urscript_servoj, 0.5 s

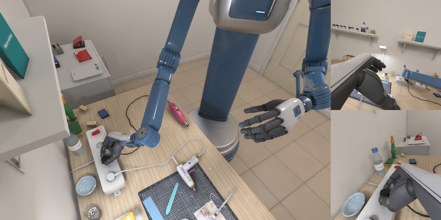R joints 27 13 -16 53 143 82 -23, 809 -529 826, 56 -41 -72, -58 -81 1, 15, tips 22 40 176, 22 90 178, 9 63 90, -14 59 80, -31 59 73. L joints -3 23 -11 117 72 -45 2, 599 59 1089, 3 -83 -56, -91 21 -35, 136, tips 21 15 175, 30 -148 177, 6 -149 178, -18 -150 173, -40 -147 146. Torso joints 608. Camera 1132 -123 1628, -65 -19 -73, -28 96 0
servoj([0.4764, 0.2196, -0.2871, 0.9303, 2.4889, 1.4245, -0.3982]) # right
rq_move(227) # right
set_thumb([0.022, 0.040, 0.176]) # right
set_index([0.022, 0.090, 0.178]) # right
set_middle([0.009, 0.063, 0.090]) # right
set_ring([-0.014, 0.059, 0.080]) # right
set_little([-0.031, 0.059, 0.073]) # right
servoj([-0.0544, 0.4066, -0.1894, 2.0372, 1.2630, -0.7891, 0.0382]) # left
rq_move(0) # left
set_thumb([0.021, 0.015, 0.175]) # left
set_index([0.030, -0.148, 0.177]) # left
set_middle([0.006, -0.149, 0.178]) # left
set_ring([-0.018, -0.150, 0.173]) # left
set_little([-0.040, -0.147, 0.146]) # left
set_torso([0.608])

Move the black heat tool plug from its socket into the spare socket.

servoj([0.4632, 0.2253, -0.2787, 0.9793, 2.4893, 1.4483, -0.4216]) # right
rq_move(254) # right
set_thumb([0.027, 0.086, 0.157]) # right
set_index([0.030, 0.046, 0.157]) # right
set_middle([0.009, 0.064, 0.088]) # right
set_ring([-0.015, 0.062, 0.079]) # right
set_little([-0.031, 0.060, 0.071]) # right
servoj([-0.0582, 0.4074, -0.1885, 2.0403, 1.2637, -0.7877, 0.0363]) # left
